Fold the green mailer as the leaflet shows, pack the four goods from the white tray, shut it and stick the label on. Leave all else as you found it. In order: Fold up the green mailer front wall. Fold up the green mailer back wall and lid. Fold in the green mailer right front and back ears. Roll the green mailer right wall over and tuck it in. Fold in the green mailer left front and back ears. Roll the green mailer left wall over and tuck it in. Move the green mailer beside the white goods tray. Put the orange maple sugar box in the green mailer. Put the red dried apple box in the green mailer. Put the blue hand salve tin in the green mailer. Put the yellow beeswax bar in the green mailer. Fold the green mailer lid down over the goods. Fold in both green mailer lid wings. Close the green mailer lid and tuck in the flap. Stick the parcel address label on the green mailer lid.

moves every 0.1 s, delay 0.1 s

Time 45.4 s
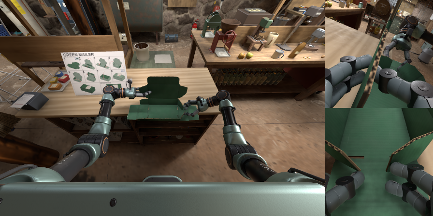C554 R539650357418557505501492600022t500477644i512520644m488513641e578619275 L480623372599511512515469406000t500495639i512485644m488477645e428614286 E500553

Rt500500499i500505502m500512504
Rt500486504i500516504m500522505
Rt500482504i500521503m500523503
Ri500519502
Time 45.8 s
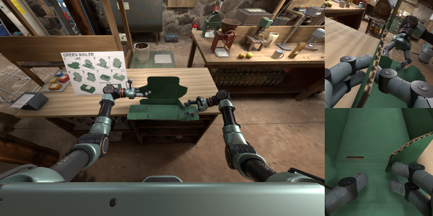C554 R539650357418557505501492600026t500479643i512523645m488520645e578619275 L480623372599511512515469406000t500495639i512485644m488477645e428614286 E500553

Ri500513500
Ri500507500m500502500
Ri500502500
Ri500499500
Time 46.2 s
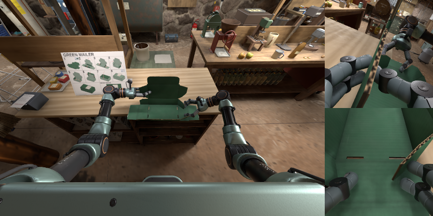C554 R539650357418557505501492600055t500465645i512542647m488534646e578619275 L480623372599511512515469406000t500495639i512485644m488477645e428614286 E500553

Ri500496500
Ri500495500
R500501501i500494500
R499501501501500500500i500493500
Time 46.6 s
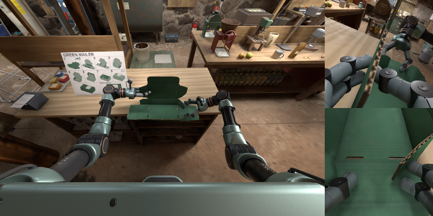C554 R539650357418557506501492600055t500465645i512541647m488534646e578619275 L480623372599511512515469406000t500495639i512485644m488477645e428614286 E500553

R499500501i500493500
Ri500493500
hold
Ri500495499
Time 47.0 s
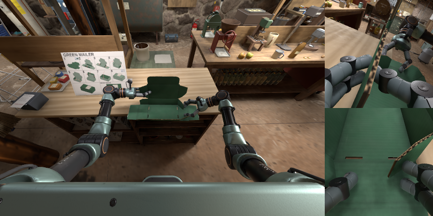C554 R539650357418557506501491600052t500465645i512535647m488534646e578619275 L480623372599511512515469406000t500495639i512485644m488477645e428614286 E500553

hold
Ri500496499
R499500500
Ri500498500
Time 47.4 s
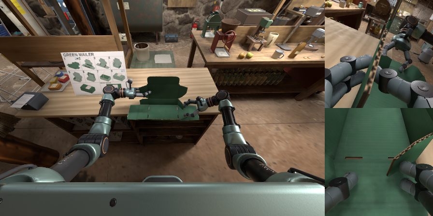C554 R539650357418557506501491600051t500465645i512533646m488534646e578619275 L480623372599511512515469406000t500495639i512485644m488477645e428614286 E500553

hold
Ri500499500
hold
Ri500499500
Ri500501500
R499500500
hold
hold
Ri500501500
hold
R499500501
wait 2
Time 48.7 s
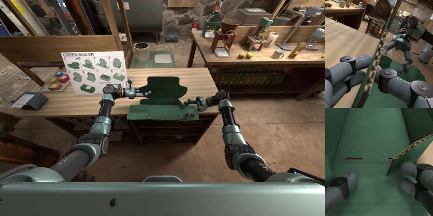C554 R538650357418557506501491600051t500465645i512534646m488534646e577619275 L480623372599511512515469406000t500495639i512485644m488477645e428614286 E500553

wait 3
R497499505
R492498509
R485498507i500501501
R479499503
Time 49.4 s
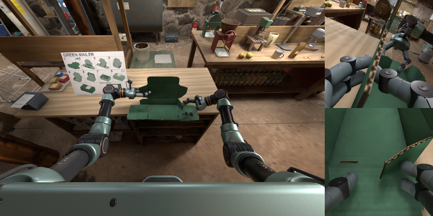C554 R536650359418557506501491600051t500465645i512534646m488534646e576618277 L480623372599511512515469406000t500495639i512485644m488477645e428614286 E500553

R475499499
R475499497
R475500496
R475500495
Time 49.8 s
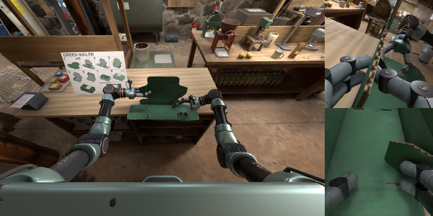C554 R528649359418557506501491600051t500465645i512534647m488534646e570620276 L480623372599511512515469406000t500495639i512485644m488477645e428614286 E500553

R477500494i500501500
R481500495
R505501502
R533501508
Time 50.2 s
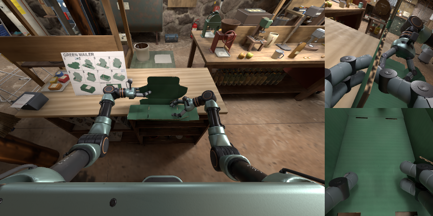C554 R518649357418557506501491600051t500465645i512534647m488534646e564622274 L480623372599511512515469406000t500495639i512485644m488477645e428614286 E500553

R549500509i500501499 L501514497
R552499506
R551499501
R548498495500502500500
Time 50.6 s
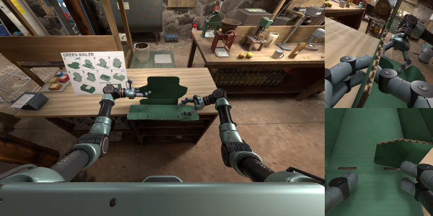C554 R537649359418557506501491600052t500465645i512534646m488534646e574619277 L480623372599511512515469406000t500495639i512485644m488477645e428614286 E500553

R534500480500508501500
R516501467500514501500
R493501464499517501500i500499500
R477500473500516502500
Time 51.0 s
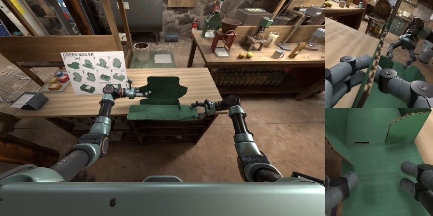C554 R548649350420557517515491598052t500465645i512535646m488534646e588620264 L480623372599511512515469406000t500495639i512485644m488477645e428614286 E500553

R475500494500510502500
R481499513
R484498522500497500500 L501515499
R484499521500492499500
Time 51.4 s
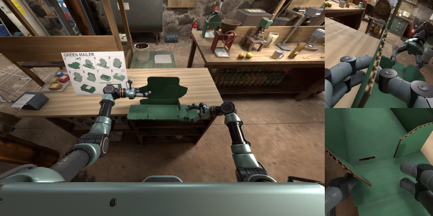C554 R540649350421555527527491596052t500465645i512534646m488534646e585625254 L480623373599511512515469406000t500495639i512485644m488477645e428614287 E500553

R481499517500488499500 L500515497496500501500
R478499514500486499500
R475500510500486499500
R474500507500489499500
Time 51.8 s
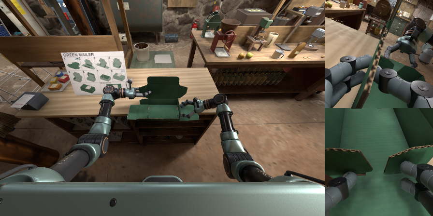C554 R531649356418556513509491599052t500464645i512534646m488534646e575623268 L480623373599511513515469406000t500495639i512485644m488477645e428614286 E500553

R473500503500494499500
R473500499 L501515496
R474501498i500501501
R479500498
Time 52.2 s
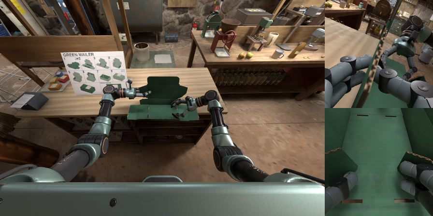C554 R522649356418557506501491600051t500465645i512533646m488534646e566622274 L480623372599511513515469406000t500495639i512485644m488477645e428614286 E500553

R503498501
R530496503
R545495504
R544495503
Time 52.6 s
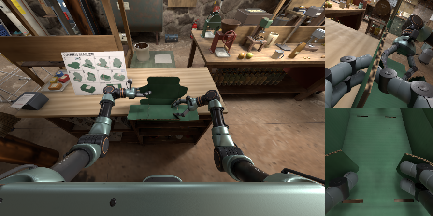C554 R523648356418557507502491600051t500465645i512534647m488534646e567622274 L480623372599511513515469406000t500495639i512485644m488477645e428614286 E500553

R528497501
R510499501
hold
hold
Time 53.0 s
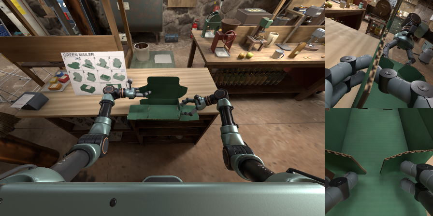C554 R534646357418557507502491600051t500465645i512534647m488534646e576620274 L480623372599511513515469406000t500495639i512485644m488477645e428614286 E500553

hold
hold
R491503499t500496500i500504499m500504500
R482506497t500494500i500506499m500506500
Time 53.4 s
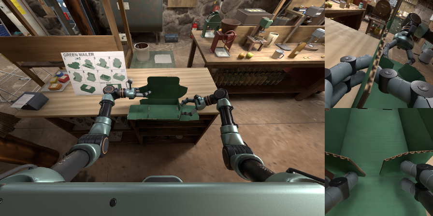C554 R534646357418557507502491600052t500465645i512534647m488534646e576620275 L480623372599511513515469406000t500495639i512485644m488477645e428614286 E500553

R476506497t500494500
R476505498t500495500i500505500
R475504498
R476502499
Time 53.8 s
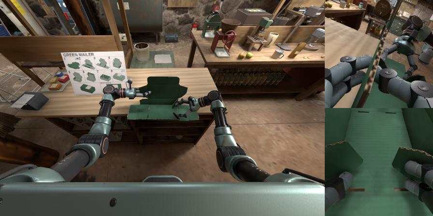C554 R525649356418557507502491600063t500459645i512540646m488539646e569622273 L480623372599511513515469406000t500495639i512485644m488477645e428614286 E500553

R476501499t500498500
R480500500
R504498500
R532495501
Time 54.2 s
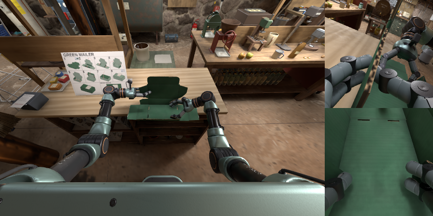C554 R516649355418557507502491600065t500458645i512541646m488539646e563623273 L480623372599511513515469406000t500495639i512485644m488477645e428614286 E500553

R548494502
R547495500500501500500t500500501
R536499487506504498500t500501500i500499500
R523503472512506496500
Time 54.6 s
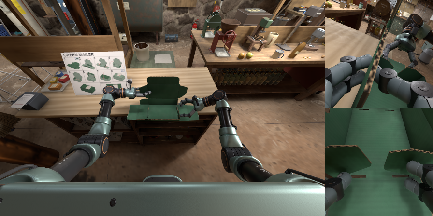C554 R532647356418557507502491600066t500457645i512541646m488539646e574621273 L480623372599511513515469406000t500495639i512485644m488477645e428614286 E500553

R516506463516507496500
R515506462517507496500t500501500
R516509463516508496500
R515511465516508496500
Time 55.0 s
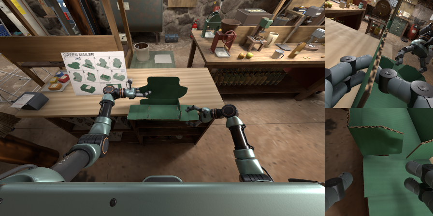C554 R541649341425559530511467594064t500459645i512540646m488540646e586626249 L480623372599511513515469406000t500495639i512485644m488477645e428614286 E500553

R515516466516507496500
R515520467516507496500
R515530470515507496500
R514539476514507496500
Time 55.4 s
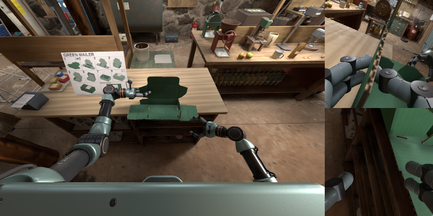C554 R548656327432554550518446582064t500459645i512540646m488540646e598620223 L480623373599511513515469406000t500495639i512485644m488477645e428614286 E500553

R510548490512506497500
R506548501509505497500
R502531506
R500512503
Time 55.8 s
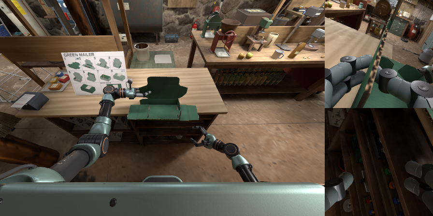C554 R551673324439548563522434572064t500459645i512540646m488540646e591621212 L480623373599511513515469406000t500495639i512485644m488477645e428614287 E500553

R500502501
R500500500500500500500
hold
R500500501
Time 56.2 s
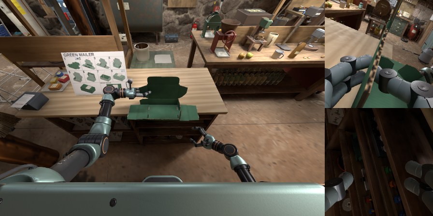C554 R551676324439548563522433571064t500459645i512540646m488540646e590622212 L480623373599511513515469406000t500495639i512485644m488477645e428614287 E500553

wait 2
R501499516t500498500i500502500m500502500
R501499531500499500500
R502496538m500502500
R504493535
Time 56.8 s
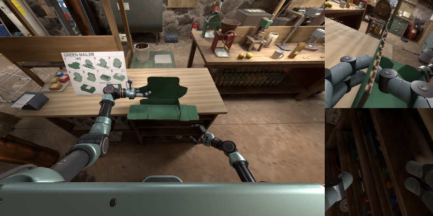C554 R552675330439548563521433571066t500458645i512541646m488541646e588624218 L480623373599511513515469406000t500495639i512485644m488477645e428614287 E500553

R506482525
R507472514
R506465506501499500500
R502464503501499501500
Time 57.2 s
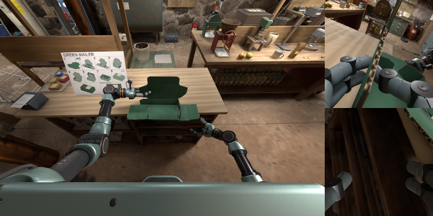C554 R554670340439548563521433572067t500457645i512542646m488541646e590625226 L480623372599511513515469406000t500495639i512485644m488477645e428614286 E500553

R496464501501499502500
R490465500501498503500
R484467500501497504500
R479471500500497504500
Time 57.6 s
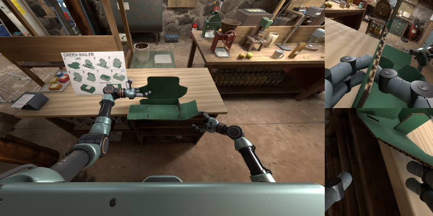C554 R553653341437546562521433571067t500457645i512542646m488541646e597621226 L480623373599511513515469406000t500495639i512485644m488477645e428614286 E500553

R474476499496497505500
R470481497491498507500
R470488495489504508500
R472492495491510508500i500500501
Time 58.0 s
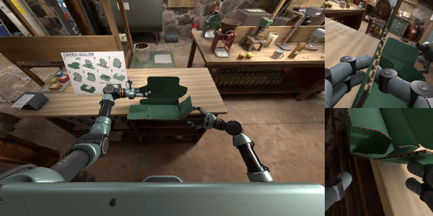C554 R543643340431544557524439575068t500457645i512543646m488541646e593624228 L480623373599511513515469406000t500495639i512485644m488477645e428614286 E500553

R475494495493513508500i500499501
R479495497495514507500
R486497506496510503500
R492498515497504499500i500497500
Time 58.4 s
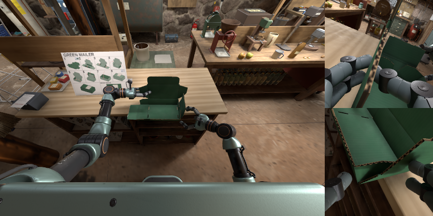C554 R532640338436543564543451576068t500457645i512544647m488541646e577629224 L480623373599511513515469406000t500495639i512485644m488477645e428614286 E500553

R495498519496498496500
R495499518496495494500
R494500514496491491500i500499499
R493500509496488490500
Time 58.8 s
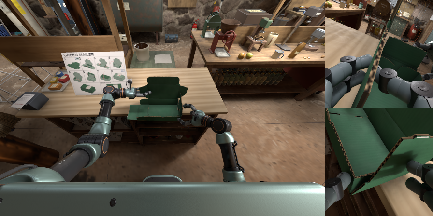C554 R530639344439549562542453578068t500457645i512542647m488541646e570631232 L480623373599511513515469406000t500495639i512485644m488477645e428614286 E500553

R494499506495487489500
R494499505495487489500
R493500505494488488500
R493501505494489488500
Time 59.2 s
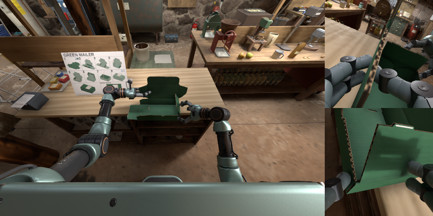C554 R528639346437560550523453585068t500456645i512541646m488541646e566631245 L480623373599511513515469406000t500495639i512485644m488477645e428614286 E500553

R492503504494491491500i500500501
R492505504494493495500t500502500
R493507503495493496500
R493509503496491496500
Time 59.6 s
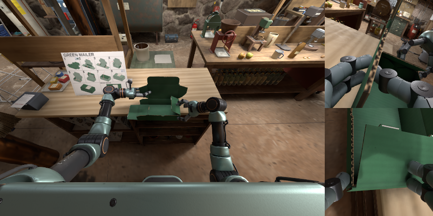C554 R525639348441572536505459591069t500455645i512542646m488542646e560630255 L480623373599511513516469406000t500495639i512485644m488477645e428614287 E500553

R492510503495489496500t500503500m500499502
R491511503495488496500m500499503
R493511502497486494500
R497508501500483492500t500503500m500495503 L501516499
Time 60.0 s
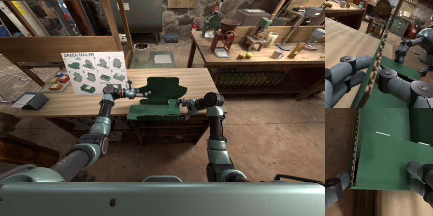C554 R524640348442576527492461592071t500456645i512542647m488546645e557628261 L479623373599511513516469406000t500495639i512485644m488477646e427614287 E500553

R502506499502482492500t500504500i500498500m500494501
R504505498503482492500t500509500i500493500m500489500
R505504498503482491500t500516498i500488499m500484499
R505503499504483491500t500518497i500487498m500481498
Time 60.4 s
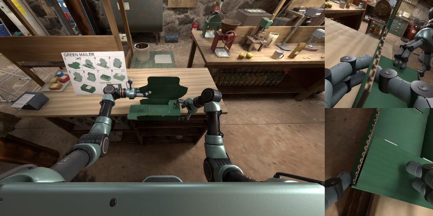C554 R524641347445581518470460587071t500457645i512541647m488549647e555627265 L480623373599511513515469406000t500495639i512485644m488477646e428614287 E500553

R505502499504482491500t500511498i500495499m500486499
R504502501505483492500t500509498i500495499m500486499
R504504509509487495500t500506500i500498501m500490500
R503506518512493498500t500503500i500499500
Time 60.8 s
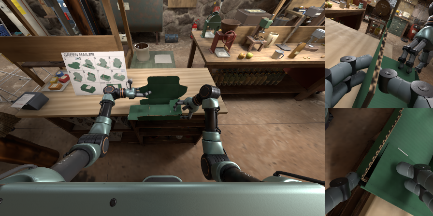C554 R526642346452587511444459572049t500468644i512529645m488539646e553625268 L480623373599511513515469406000t500495640i512485644m488477646e428614287 E500553

R501507526511500502500t500502500i500502500m500496500
R499508531508506505500t500502500i500502500m500498500
R498508524505506504500t500502501i500503501
R499505512502503502500m500500501
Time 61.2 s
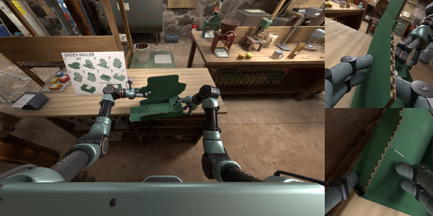C554 R526643355451584522442449564050t500465645i512529646m488535646e554625270 L480623373599511513516469406000t500496640i512486644m488477645e428614287 E500553

R499503504t500502500
Ri500501500
R500503503499500500500t500502500i500501500
R502502503496497499500
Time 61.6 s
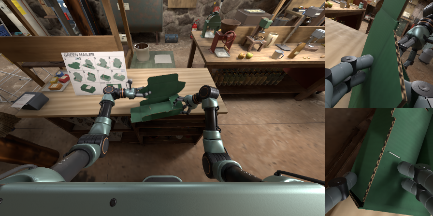C554 R526643357450583525445447565052t500464645i512531646m488536647e555625270 L480623373599511513516469406000t500497640i512486644m488477645e428614287 E500553

R504500504492495498500m500499500
R507499504489493498500
R508498503489493497500
R509500502494490497500
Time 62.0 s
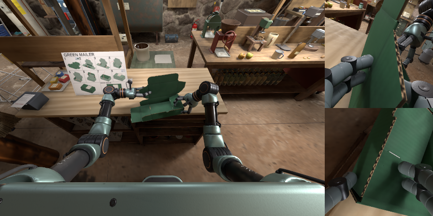C554 R527643357451585517441453566053t500464646i512532646m488537647e556622276 L480623373599511513516469406000t500497640i512486644m488478645e428614287 E500553

R509501500499487497500
R509502499502486498500
R508502500502486498500i500501500
R508502500502486497500
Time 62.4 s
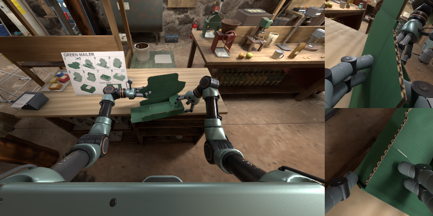C554 R530642357452588503428459556053t500465646i512532646m488540647e558618281 L480623373599511513515469406000t500497640i512486644m488478645e428614286 E500553

R507502502503487498500
R503503510506491500500t500491500i500510500m500501499
R499504520508496503500
R496504523505504505500m500502499
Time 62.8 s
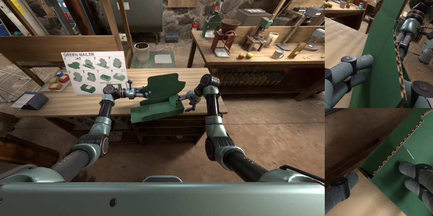C554 R532643358454589500419458540056t500464646i512534647m488540647e559617283 L480623372599511513515469406000t500497640i512486644m488478645e428614286 E500553

R494504522502509505500m500501500
R494504519500512505500
R494503517499511505500
R497502511499507503500m500498500
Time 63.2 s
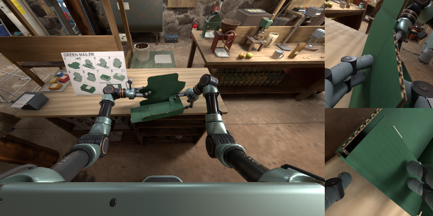C554 R530644367448585509426450545069t500457646i512542646m488544646e559615286 L480623372599511513516469406000t500497641i512486644m488478645e428614286 E500553

R499502505500503501500m500497500
Rm500497501
Rm500496501
Rt500504500i500496500m500499501
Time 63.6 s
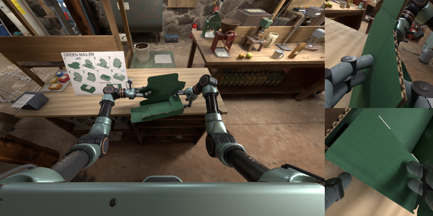C554 R529644370446583512431448550069t500457646i512542646m488544646e559615286 L480623373599511513515469406000t500497640i512486644m488478645e428614286 E500553

R500502501504495498500t500512500i500488500
R498503501509489496500t500512500i500488500
R497504502511485495500t500512500i500488500m500500499
R497504502511485495500t500502500i500499500
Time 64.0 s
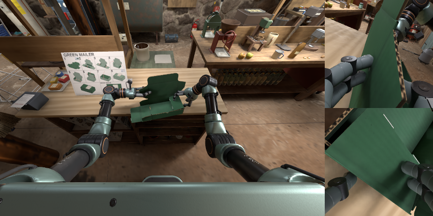C554 R528644370448584514426447541056t500466646i512534647m488544647e559615285 L480623372599511513515469406000t500497640i512486644m488478645e428614286 E500553

R498504502511485495500t500504499i500496499m500496500
R498505502512485495500t500506499i500494499m500493500
R499506503512486494500
R499506504512486494500t500504499i500493499
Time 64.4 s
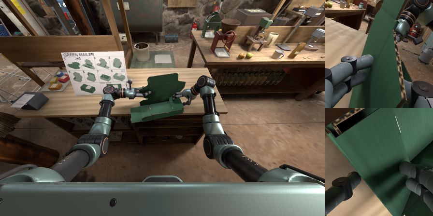C554 R528645371450585517416448515049t500470645i512532646m488541646e557616284 L480623372599511513516469406000t500497640i512486644m488478645e428614286 E500553

R499505504511485495500t500504499i500492499m500496500
R500506504511485495500
R501506505512485495500t500503500m500497500
R501507505512485495500t500503500i500494500
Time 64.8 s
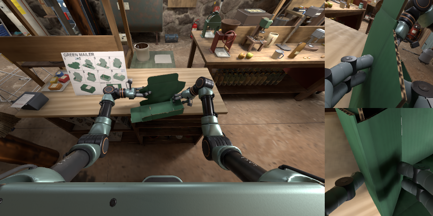C554 R527647372453586521412453492042t500474645i512529646m488536646e555616284 L480623372599511513515469406000t500497641i512486644m488478645e428614286 E500553

R502507506512486495500t500503500i500494500m500497500
R502507507512486494500t500505499i500494500m500496500
R501506508512485494500t500506499i500493499m500495499
R501505508512485495500t500506499i500492499m500495499
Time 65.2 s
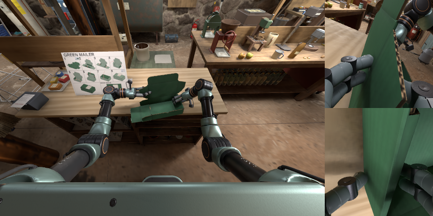C554 R528649375454585526414465464034t500478644i512526646m488532646e555617283 L480623373599511513515469406000t500497641i512486644m488478645e428614286 E500553

R501504508512486495500t500506498i500491498m500495499
R500503507511487495500t500506498i500490498m500495499
R499503505507491497500t500506499i500489498m500495500
R500503503t500507498i500487497
